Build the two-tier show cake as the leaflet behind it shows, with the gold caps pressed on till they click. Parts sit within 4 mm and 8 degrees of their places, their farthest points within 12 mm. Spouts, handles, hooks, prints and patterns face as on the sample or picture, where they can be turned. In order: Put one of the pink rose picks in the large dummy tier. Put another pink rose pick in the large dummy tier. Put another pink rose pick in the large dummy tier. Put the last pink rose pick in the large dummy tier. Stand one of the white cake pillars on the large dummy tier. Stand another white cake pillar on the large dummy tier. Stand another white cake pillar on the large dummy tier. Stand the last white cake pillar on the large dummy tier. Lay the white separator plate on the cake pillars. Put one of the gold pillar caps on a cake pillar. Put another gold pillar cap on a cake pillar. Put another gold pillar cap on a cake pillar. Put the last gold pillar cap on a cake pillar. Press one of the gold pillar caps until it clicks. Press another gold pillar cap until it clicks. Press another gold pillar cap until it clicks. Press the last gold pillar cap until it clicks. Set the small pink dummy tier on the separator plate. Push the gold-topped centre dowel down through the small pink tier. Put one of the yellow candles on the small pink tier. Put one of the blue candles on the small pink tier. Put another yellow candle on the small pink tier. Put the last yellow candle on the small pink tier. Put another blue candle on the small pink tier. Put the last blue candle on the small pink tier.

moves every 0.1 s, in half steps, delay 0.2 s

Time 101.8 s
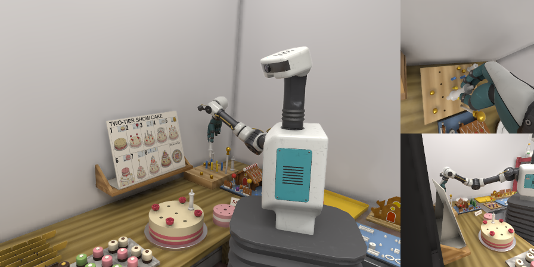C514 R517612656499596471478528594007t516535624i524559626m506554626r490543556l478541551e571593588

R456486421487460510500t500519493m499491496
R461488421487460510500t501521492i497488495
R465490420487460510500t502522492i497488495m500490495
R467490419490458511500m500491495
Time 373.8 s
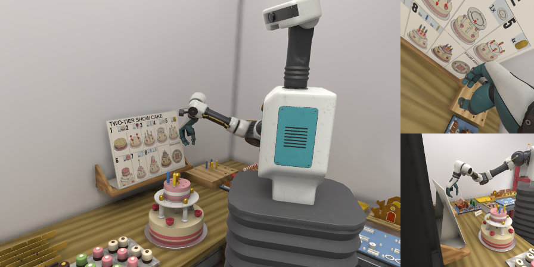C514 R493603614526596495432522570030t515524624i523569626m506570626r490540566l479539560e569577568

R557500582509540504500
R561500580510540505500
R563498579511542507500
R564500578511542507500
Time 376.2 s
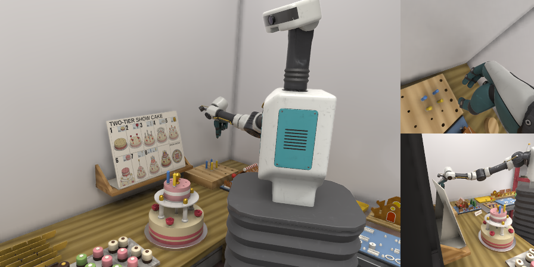C514 R529611673502600503515497599030t515524624i523569626m506570626r490540566l479539560e567571573

R516550483e463552497
R516542483e463550497
R516538483e464550499
R516540483e466552498
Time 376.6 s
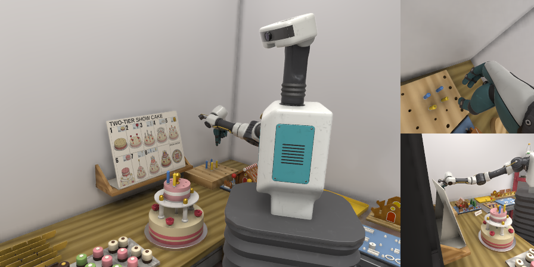C514 R529621673502600503515497599030t515524624i523569626m506570626r490540566l479539560e567579573

R516542483e467552499
R516540483e468552498
R516540483e469552500
R516540483e471554499
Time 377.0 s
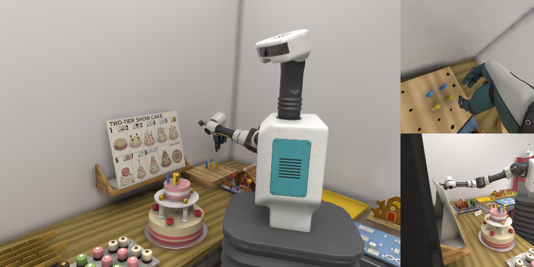C514 R529631673502600503515497599030t515524624i523569626m506570626r490540566l479539560e569590573

R516542483e472554501
R516536483e475552501
R517522485e478544502
Re475532501
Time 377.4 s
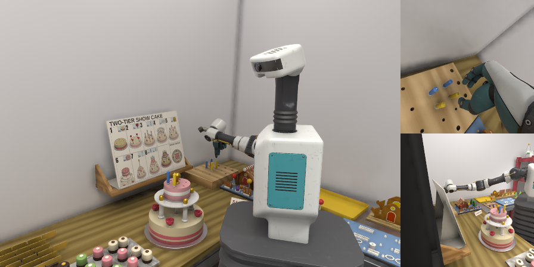C514 R529639673502600502515497599030t515524624i523569626m506570626r490540566l479539560e570596574

hold
hold
hold
hold
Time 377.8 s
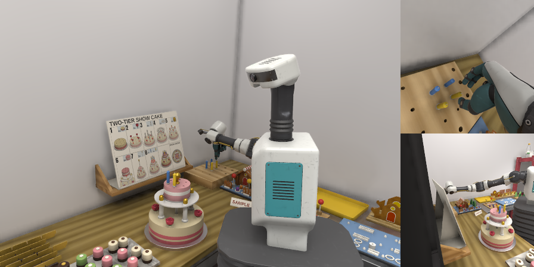C514 R529640673502600503515497599030t515524624i523569626m506570626r490540566l479539560e572599575

hold
R515522482t500504500i500495500m500494500
R515542482
R514548480i500494500m500494500
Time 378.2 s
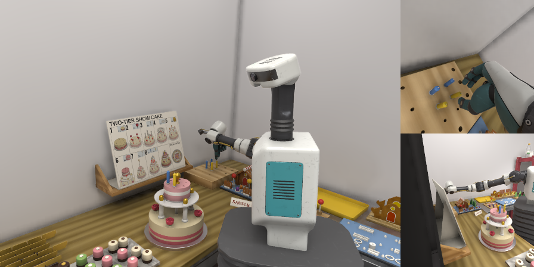C514 R529641673502600503515497599029t515525624i523569626m506569626r490540566l479539560e571599575

R516530483t500504501i500494500m500494500
R516510483i500494500m500494500
R516500483t500504500i500494500m500494500
Rt500506500i500494500m500494500
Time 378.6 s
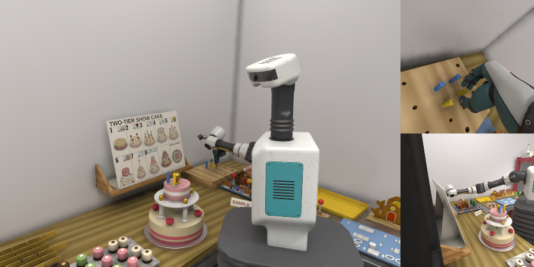C514 R529649672502600503515497599016t515530625i523561626m506561626r490540566l479539560e570603574

Rt500506500i500494500m500494500
Rt500505500i500494500m500494500
Rt500502499i500498499m500498499
Rt500507497i499497498m500497497r500500499l500500499
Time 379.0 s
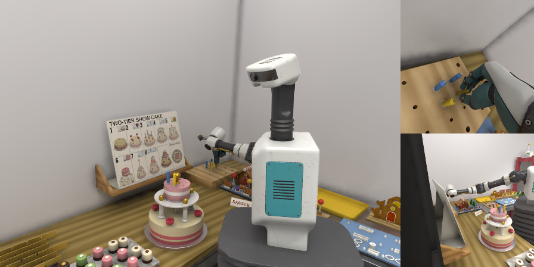C514 R529649672502600503515497599006t515534625i524555626m506555626r490540566l479539560e570603574

Rt501513495i499496497m500495496r500500497l500500497
Rt501515495i499495498m500494497l501500497
Rt501513496r500500497
Rr500500497l501501497
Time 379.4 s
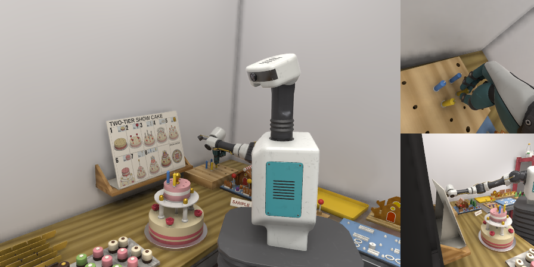C514 R529649672502600503515497599004t515536624i524554625m506555625r490540564l479539558e570603574

R518492484i498494498
Rm499493496r500500497
Rr500500497l500500498
Rt501510497i499495498m499494497l500500498
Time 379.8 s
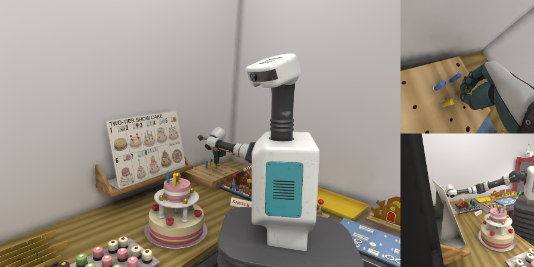C514 R529649672502600503515497599003t515536624i524554625m507555626r490540561l479540555e571603574

Rt500508498i499496499m500495498r500501497l500500498
Rl500501498
R517482485
R517466485i499496498r499501499
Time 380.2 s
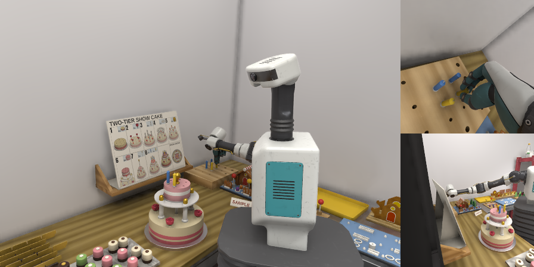C514 R529649672502600503515497599004t515536624i523554626m506555625r491541557l479540552e571603574

R515440482502498499500
R512418474498496497500r499502499l500501499
R503402458493488493500
R488402439488478488500
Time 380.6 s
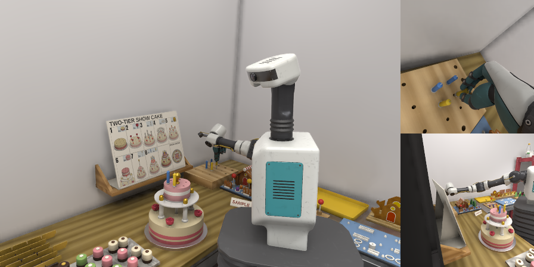C514 R529641672503600502514497599004t515536624i523554625m506555625r490542556l479541551e573598575

R472412421487468487500
R461422414487462487500
R456432410488460491500t501511496i499495498m499494497
R454442406487458494500t501512496
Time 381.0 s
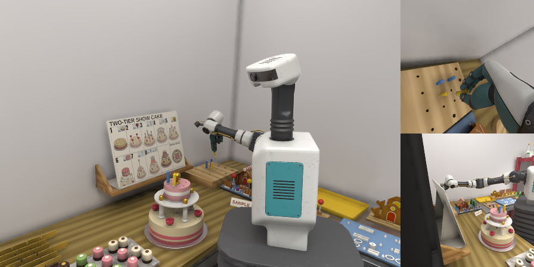C514 R523626663511599496499504600004t515536624i523554625m506555625r490543556l478542551e574591577

R454452406491458496500m499493497
R453458404492458498500i499494498
R455464403493458500500
R454466402491456501500
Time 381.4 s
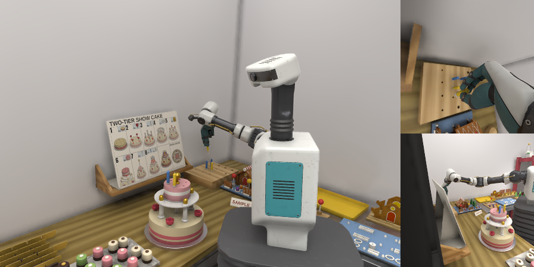C514 R512615648517598493472511595003t515536624i524554625m506555625r490543556l478542551e574588578

R455470401494456501500
R455476401493456504500
R459478403495458503500
R459480403494458506500
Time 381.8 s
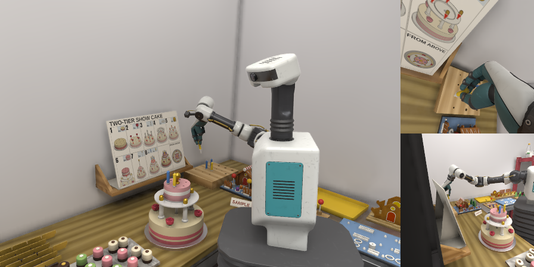C514 R501608631520598494447516583002t515536624i524553625m505554625r490543556l478542551e573587578

R459484399494456506500t500510497i499496499m500494497
R460484398494456506500t500508497i499497499m500495497
R462486399495456508500t500510497m500494497
R463486401495458508500t500511496i499495498
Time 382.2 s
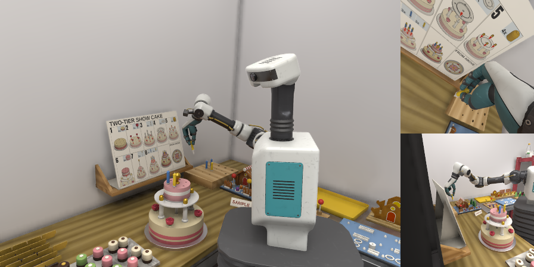C514 R491604611518598497423516562003t515536624i524553625m505555625r490543556l478542551e571589578

R463488398495458508500t501512496m500493497
R467488396495458508500
R469490397497458507500
R474490396495456508500t500511496
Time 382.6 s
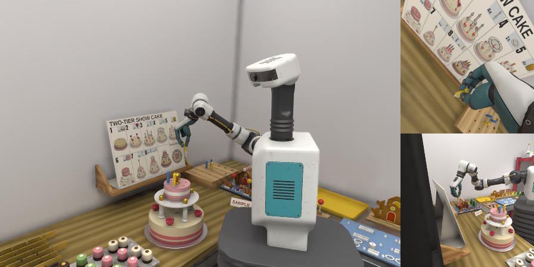C514 R484601595515599499410514541002t515537624i524553625m506555625r490543556l478542551e567593577

R476490395495456508500
R479490393496456509500
R481490392498458508500
R483490393497458507500
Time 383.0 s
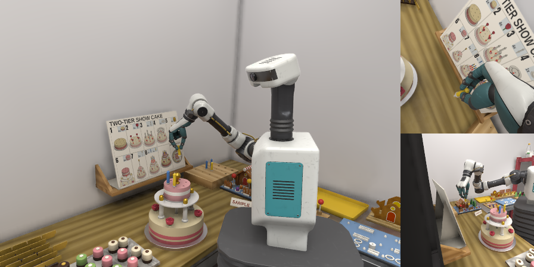C514 R479600577510599500401510513002t515537624i524553625m506555625r490543556l478542551e561599575

R485492392495458508500
R488494392495458508500
R493494394498458508500
R497494392498456508500
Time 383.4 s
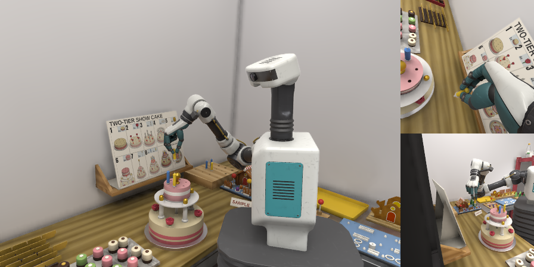C514 R476598557504600501401505486002t515537624i524553625m506555625r490543556l478542551e551606571

R501498394498456508500
R503502397499458506500
R505510412498464504500
R503520432499472503500
